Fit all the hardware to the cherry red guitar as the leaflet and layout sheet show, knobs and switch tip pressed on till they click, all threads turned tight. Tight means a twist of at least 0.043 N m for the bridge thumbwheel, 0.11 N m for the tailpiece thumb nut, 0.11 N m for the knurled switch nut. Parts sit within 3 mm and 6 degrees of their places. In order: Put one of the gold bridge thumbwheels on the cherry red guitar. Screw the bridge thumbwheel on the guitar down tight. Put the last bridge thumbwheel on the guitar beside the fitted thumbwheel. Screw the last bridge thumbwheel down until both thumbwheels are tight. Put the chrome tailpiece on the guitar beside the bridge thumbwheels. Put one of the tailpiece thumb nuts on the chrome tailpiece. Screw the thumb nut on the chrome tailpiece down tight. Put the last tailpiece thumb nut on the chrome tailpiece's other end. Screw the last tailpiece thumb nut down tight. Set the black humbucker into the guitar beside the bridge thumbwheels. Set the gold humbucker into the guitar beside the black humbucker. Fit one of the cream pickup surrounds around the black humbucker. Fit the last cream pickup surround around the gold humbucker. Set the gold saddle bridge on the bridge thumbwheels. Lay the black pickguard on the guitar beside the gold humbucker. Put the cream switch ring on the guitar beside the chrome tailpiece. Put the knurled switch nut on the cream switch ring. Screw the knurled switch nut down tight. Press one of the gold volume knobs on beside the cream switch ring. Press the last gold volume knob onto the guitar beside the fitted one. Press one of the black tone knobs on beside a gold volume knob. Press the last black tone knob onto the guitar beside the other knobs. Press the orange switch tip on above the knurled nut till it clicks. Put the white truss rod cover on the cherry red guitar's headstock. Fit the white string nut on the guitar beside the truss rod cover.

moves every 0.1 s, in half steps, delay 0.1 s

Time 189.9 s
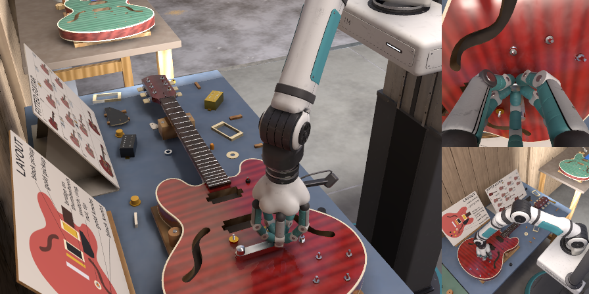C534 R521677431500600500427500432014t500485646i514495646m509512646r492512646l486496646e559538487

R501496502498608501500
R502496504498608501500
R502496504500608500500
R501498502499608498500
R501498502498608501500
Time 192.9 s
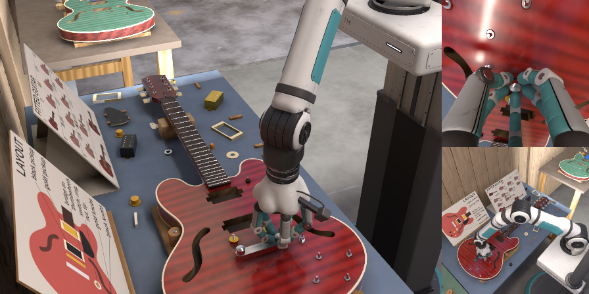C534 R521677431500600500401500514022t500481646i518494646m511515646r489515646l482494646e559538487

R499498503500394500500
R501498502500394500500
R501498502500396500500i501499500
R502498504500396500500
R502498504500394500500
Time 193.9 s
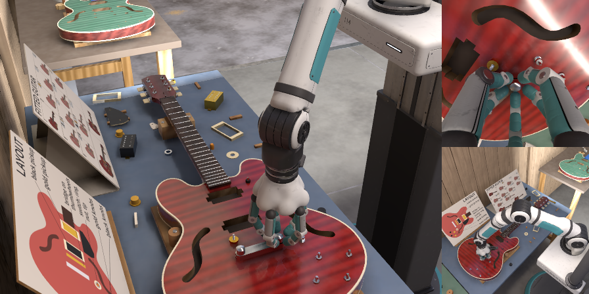C534 R521677431500600500524500403023t500481646i519493646m512516646r488516646l481494646e559538487

R501498502501396502500
R503500501500394500500
R502498504500394500500
R502498504500394500500
R502498504500394500500
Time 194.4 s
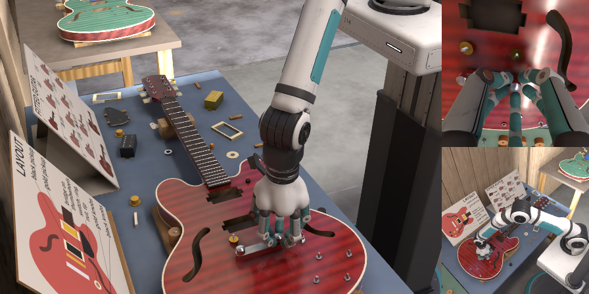C534 R521677431500600500594500465023t500481646i519493646m512516646r488516646l481494646e559538487

R501498502500396500500
R501498502500410500500
R501498502500432500500
R502498504500460500500
R502498504500484500500
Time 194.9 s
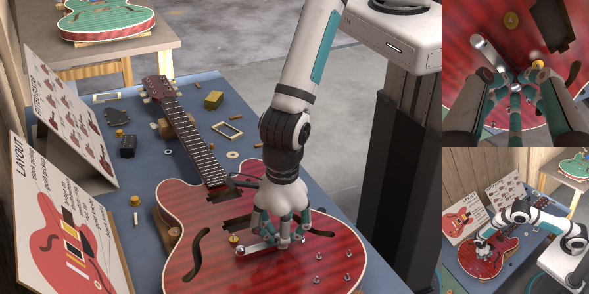C534 R521677431500600500591500542023t500481646i519493646m512516646r488516646l481494646e559538487

hold
hold
R501498502498506501500t500501500i499501500m499499500r501499500l502500500
R501498502498514501500t500504500i496502500m497497500r502497500l504501500
R502496504500532500500
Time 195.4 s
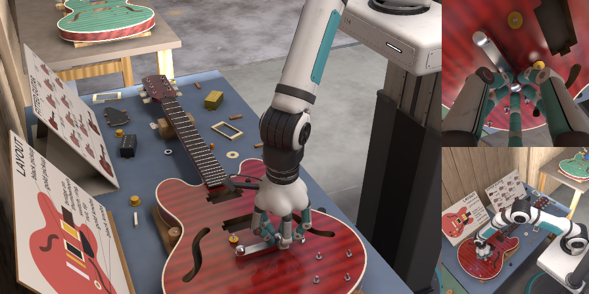C534 R521677431500600500591500542022t500481646i519494646m512515646r489515646l482494646e559538487

R502496504500552500500t500504500i496501500m497497500r502497500l505501500
R501498502500576500500t500499500i496501500m497496500r503497500l505501500
R501498502500596500500i496501500r503497500l501500500
R502498504500606500500t500503499i497502498m498497498r502498498l504501498
R500498504498608501500t500507497i493503495m495494495r504494495l508503494
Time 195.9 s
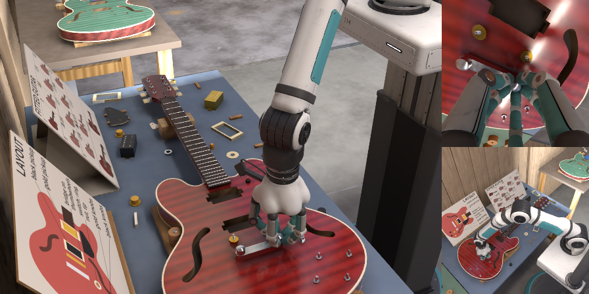C534 R521677431500600500598500479016t500483646i515494647m509512647r492513647l485495648e559538487

R499498503498610501500t500508497i492503494m495493494r504493495l510503494
R501496502500610500500t500506497
R501496502500608500500i493503496m494493495l509501495
R501496502500608500500
R501496502498608501500
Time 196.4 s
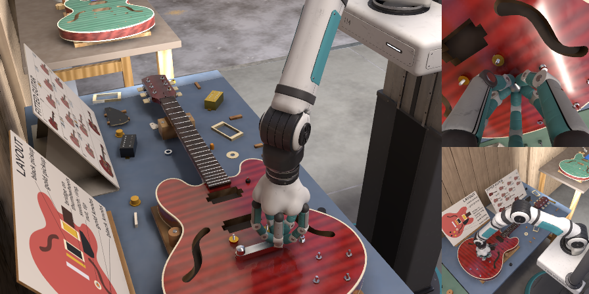C534 R521678431500600500535500406014t500485646i514495646m509511646r492513646l486496646e559538487

R502496504498608501500
R502494504500608500500
R501496502499608498500
R501496502499610498500
R502494504498610501500
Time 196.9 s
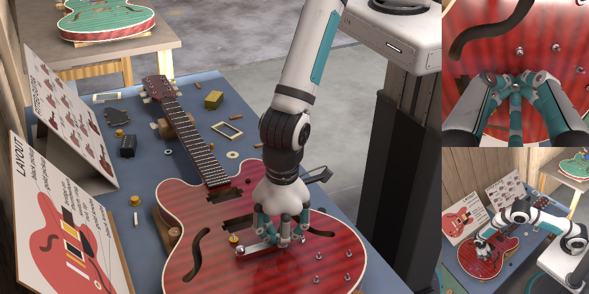C534 R521678431500600500441500420014t500485646i514495646m509511646r492512646l486496646e559538487

R502496504500608500500
R502496504500608500500
R502496504500608500500
R502496504498608501500
R502496504498608501500t500506497i494504497m494494496r505493496
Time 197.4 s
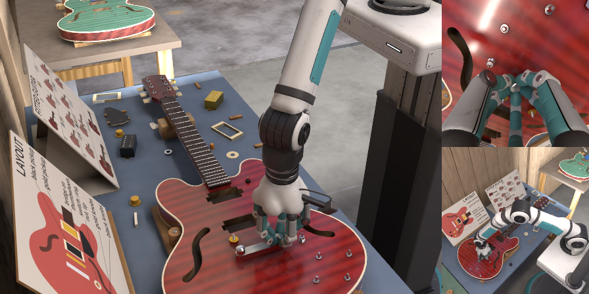C534 R521678431500600500400500506014t500485646i514495646m509512646r492512646l486496646e559538487

R502496504500610500500
R501496502500610500500
R501496502500608500500
R501496502500608500500
R501496502500608500500
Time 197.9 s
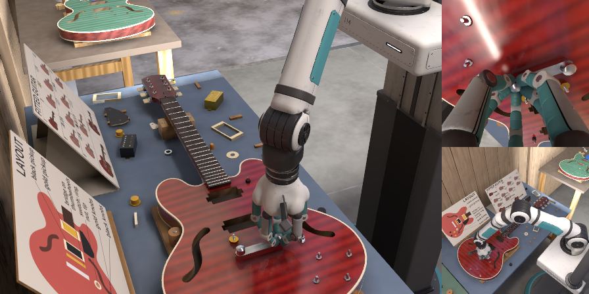C534 R521678431500600500452500588014t500485646i514496646m509512646r492513646l486496646e559538487

R502496504498606501500
R502496504498592501500
R502496504500570500500
R501496502500542500500l508502496
hold
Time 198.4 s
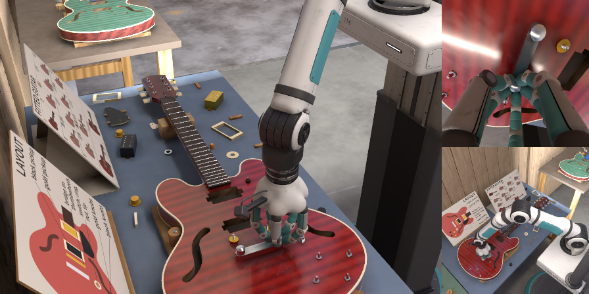C534 R521678431500600500530500596014t500485646i514496646m509512646r492513646l486496646e559538487

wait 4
R502494504
hold
hold
R501494502500496500500i495503497m494495496r504494496l507502497
R501494502500490500500t500502499i498501499m498498499r502498499l503501499
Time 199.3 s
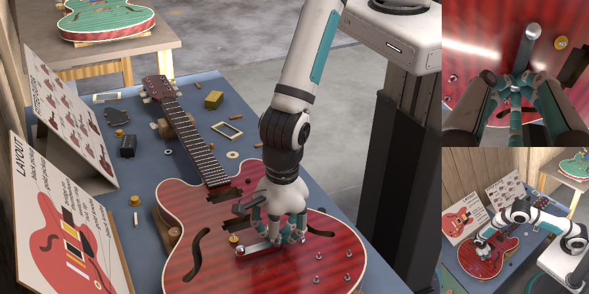C534 R521677431500600500532500595014t500485646i514496646m509512646r492513646l486496646e559538487

R501494502500476500500t500499500i501500500m501500500r500501500l499500500
R502494504500458500500m501500500
R502496504500430500500t500499500m501500500r500500499
R502496504500408500500t500499500i501499500m501501500r500500499l499500500
R501496502500396500500t500498500i502499500m501502500r498502500l498499500
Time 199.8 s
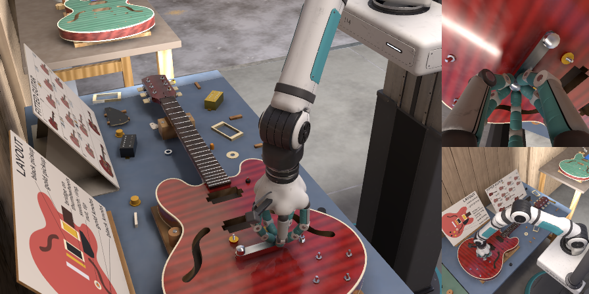C534 R521677431500600500491500600017t500484646i516496646m510513647r492514646l484496647e559538487

R501496502500394500500t500497499i503498499m501502499l497499499
R501498502500394500500t500498499i502499499
R502498504500396500500t500499500i501499500m501501500r499501500l498499500
R502498504500396500500t500499501i501500501
R502496504500394500500r499500500
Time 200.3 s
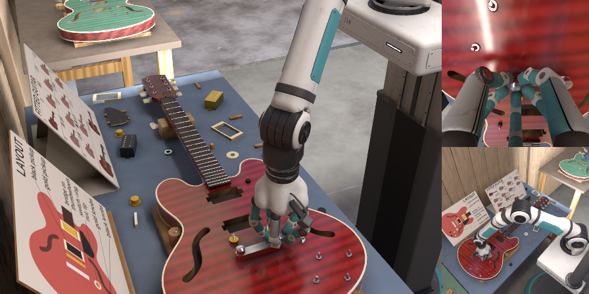C534 R521677431500600500413500549022t500481646i518494646m511515646r490516646l481495646e559538487

R501496502500394500500m501501500
R501498502500394500500l500499500
R501498502500394500500
R502498504500396500500
R502496504500396500500
